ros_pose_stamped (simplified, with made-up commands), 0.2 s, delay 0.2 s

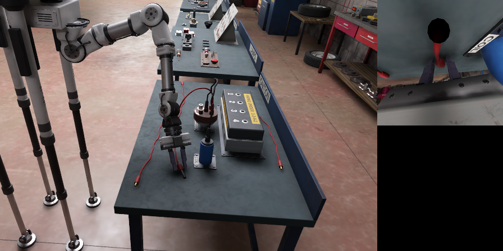R 710 -329 796, 25 -58 -78, 92 40 0, 30. Base. Camera 732 -1163 1502, 0 85 -53, 100 4 6
pose: {position: {x: 0.7096, y: -0.3288, z: 0.7959}, orientation: {x: 0.518, y: 0.788, z: -0.182, w: 0.281}}
gripper: {position: 0.0304}
base: {forward: 0.0000, left: 0.0000, turn_left: 0.000}

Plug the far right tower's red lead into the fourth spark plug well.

pose: {position: {x: 0.7101, y: -0.3283, z: 0.7957}, orientation: {x: 0.517, y: 0.788, z: -0.182, w: 0.281}}
gripper: {position: 0.0004}
base: {forward: -0.0001, left: 0.0000, turn_left: 0.000}
